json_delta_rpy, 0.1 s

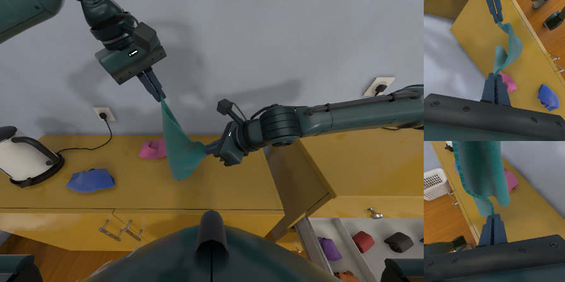R 398 7 496, 37 63 -68, 92 -36 16, 3. L 448 132 640, 24 -21 -95, -58 75 -32, 3. Base. Head 0 43. Camera 112 0 797, 73 0 -68, 0 -100 0

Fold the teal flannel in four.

{"right": {"position": {"x": 3.1, "y": -8.9, "z": 3.7}, "rotation": {"roll": -2.8, "pitch": 0.2, "yaw": 0.9}, "grip": 0.00}, "left": {"position": {"x": -0.4, "y": -1.5, "z": -4.6}, "rotation": {"roll": 0.1, "pitch": 0.5, "yaw": 3.7}, "grip": 0.00}}
